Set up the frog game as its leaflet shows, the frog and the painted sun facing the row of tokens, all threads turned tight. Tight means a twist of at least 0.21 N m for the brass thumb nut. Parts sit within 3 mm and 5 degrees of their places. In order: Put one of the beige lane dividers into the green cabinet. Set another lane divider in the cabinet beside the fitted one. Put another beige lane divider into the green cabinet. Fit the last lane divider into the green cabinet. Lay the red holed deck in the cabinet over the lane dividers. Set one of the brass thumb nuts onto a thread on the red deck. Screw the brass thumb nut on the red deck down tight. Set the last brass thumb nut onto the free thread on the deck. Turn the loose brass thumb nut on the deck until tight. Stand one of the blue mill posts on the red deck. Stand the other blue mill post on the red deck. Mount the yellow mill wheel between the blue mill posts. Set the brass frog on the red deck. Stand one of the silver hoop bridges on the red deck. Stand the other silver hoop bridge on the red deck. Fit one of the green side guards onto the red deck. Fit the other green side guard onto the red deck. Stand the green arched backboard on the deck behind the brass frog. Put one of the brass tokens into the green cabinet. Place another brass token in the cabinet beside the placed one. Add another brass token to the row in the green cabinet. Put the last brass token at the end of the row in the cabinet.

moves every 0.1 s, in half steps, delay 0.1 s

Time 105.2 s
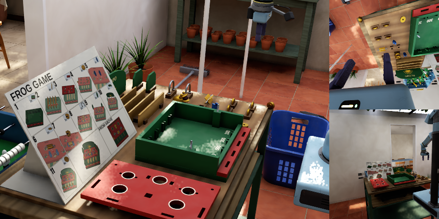C524 R587609634500600501462500407072e647538582

hold
R494492499500496500500
R484478499500492500460
R460488497500480500460
R432518497500462500460
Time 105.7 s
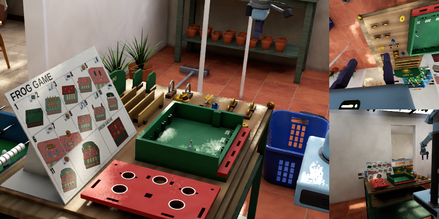C524 R584607634499600501467501406060e646539582

R412544496500452500465
R408558495500450500500
R406562493500450500500
R406566493500448500500
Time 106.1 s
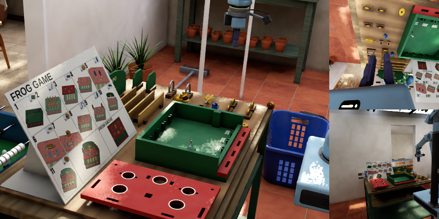C524 R566616632500600501501501400018e633541589

R406564495500448502500
R406564495500450502500
R406566495500450500500
R406566493502448500500
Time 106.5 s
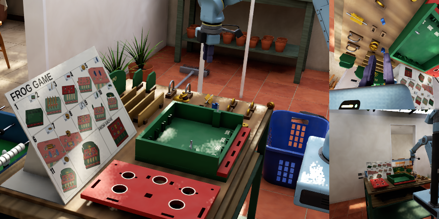C524 R545630631500600500539500408018e616548597

R406564493502448502500
R406564495500448502500
R404566494500448502500
R406566495500450500500
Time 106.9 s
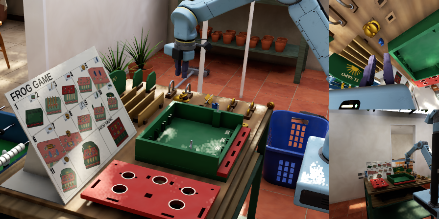C524 R527642629500600500568500426018e598560604

R412566494500452500500
R421568497500458502500
R444560497500470502500
R470546497500484502500
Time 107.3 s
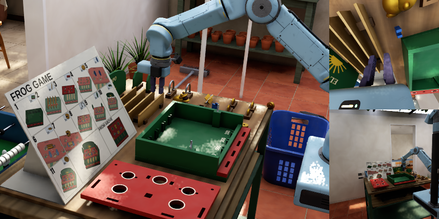C524 R508657628500600500589500454018e582576609

R488528500500492502500
hold
hold
hold
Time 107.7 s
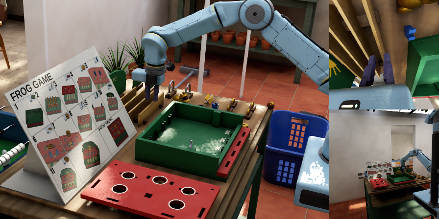C524 R504664628499600500592501462018e578582610

hold
R498502500
R496510497502500500500
R495522495
R496526497
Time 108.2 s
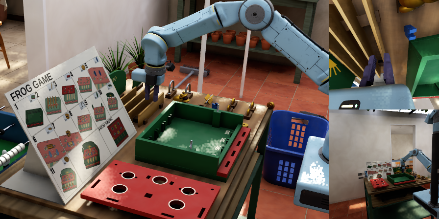C524 R504664627499600500592501462018e578582610

R498526500
R500522500
R498518500
R498510502
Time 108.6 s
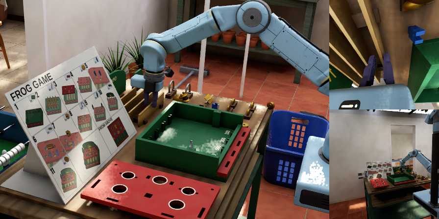C524 R503670627499600501592501462018e576585611

hold
hold
R500500500500502500482
hold
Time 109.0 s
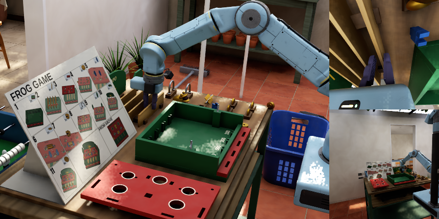C524 R503671627499600501592501462018e576586611

R500500500500500500500
hold
hold
hold
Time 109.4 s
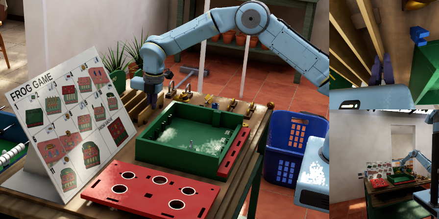C524 R503671627499600501592501461005e576586611

hold
hold
R500490500
R500478500
R500468500
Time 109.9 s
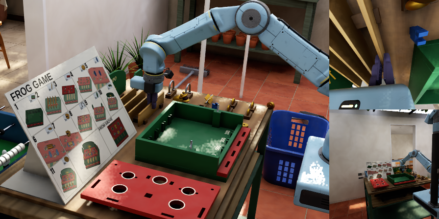C524 R503670627499600501592501461005e576585611

R500462498
R501450492500504500500
R505438481500512500500
R516440450500532500500
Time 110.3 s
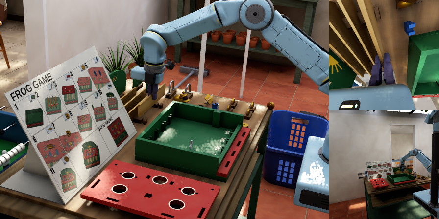C524 R503660626499600501591501459005e578582609

R526450417500550500500
R531466400500560500500
R531480398500562500500
R533486396500564498500
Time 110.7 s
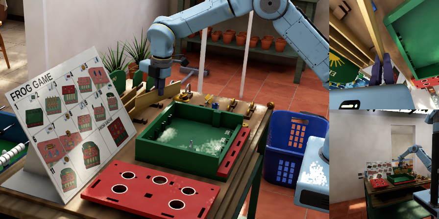C524 R509651608499600501569502428005e583570598

R533486396500564498500
R533486396498566500500
R533486396498566500500
R531486396500564500500
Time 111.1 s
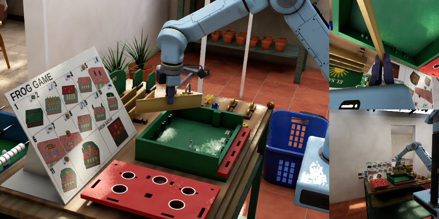C524 R516648586499600500528501404005e589562583

R532488394500564500500
R533492396500564500500
R530502402500562498500
R522528427500546498500
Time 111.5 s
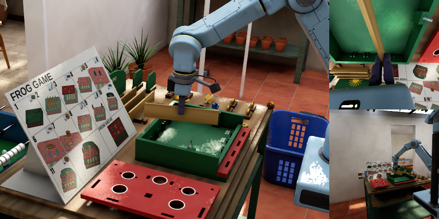C524 R523646565499600500485500401005e595557569

R513552456500530500500
R507554481
R503542494500504500500
R500524500
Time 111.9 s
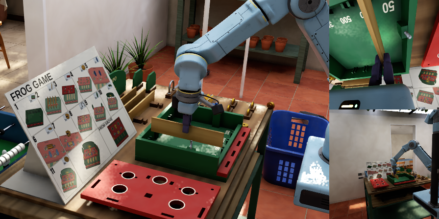C524 R526654554499600501461500408005e594559562

hold
hold
hold
hold
hold
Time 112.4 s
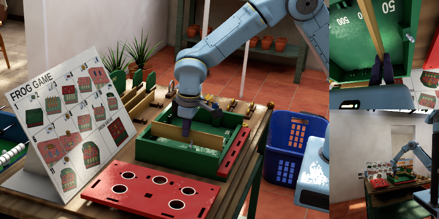C524 R526658554499600501461500408005e593560562

hold
R494506501498500500500
R489512502498498500500
R492512501
R496510499
R500512500
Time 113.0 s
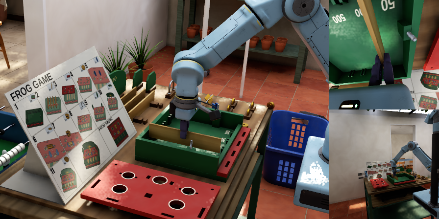C524 R525659554500600500462500408005e591561562

R500518500
R500524500
R500528500
R500526500
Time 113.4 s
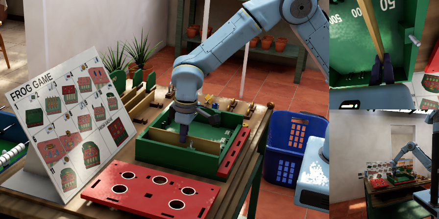C524 R525662554500600500462500407005e589563562

R500518500
R500510500
hold
hold
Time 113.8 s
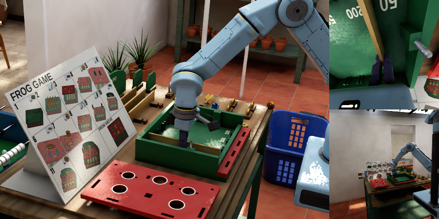C524 R525667554500600500462500407005e587564561

hold
hold
R500502500500500500510
R500502500500500500508
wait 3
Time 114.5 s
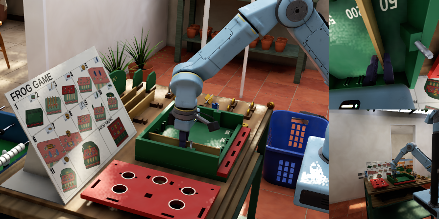C524 R525667554500600500462500408014e587565561

hold
R500486498
R498468498
R498450502500502500500
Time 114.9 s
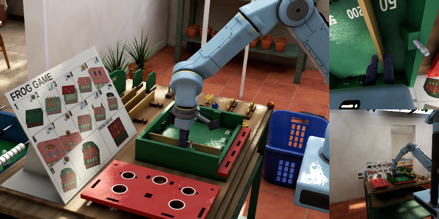C524 R525665554500600500462500407014e588564561

R494444511500508500504
R481450541500524500500
R470464574500542500500
R462486595500554500500
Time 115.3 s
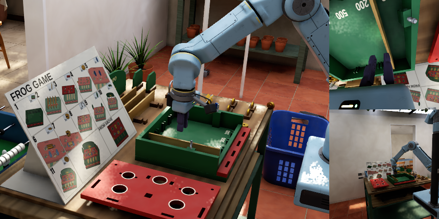C524 R523655558499600500454500411018e591561563

R459500601500558500500
R456508604500560500500
R459510603500560500500
R458508605500560500500
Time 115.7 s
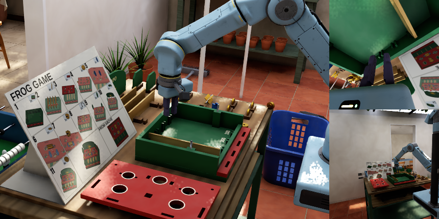C524 R513654582500600500418500443018e586565570

R458508607500560500500
R458508605500560500500
R459508603500560500500
R459508603500560500500
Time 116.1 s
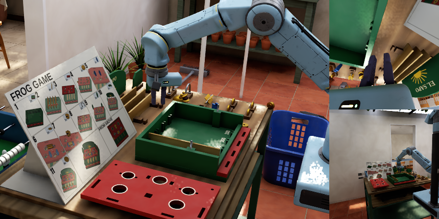C524 R505656602500600500402500479018e576574578

R459510603500560502500
R460516595500554502500
R466522584500548500500
R477528555502532500500
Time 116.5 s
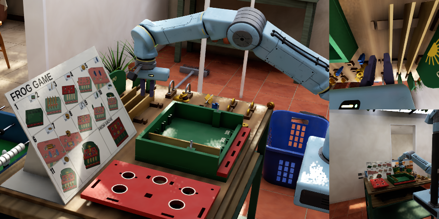C524 R496658624500600499403500523018e567589589

R490526527502516500500
R496516510
hold
hold
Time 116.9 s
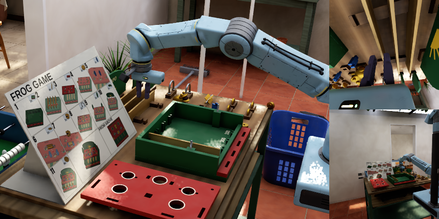C524 R492663632500600500408500539018e564598595

hold
hold
R503512496
R505524493
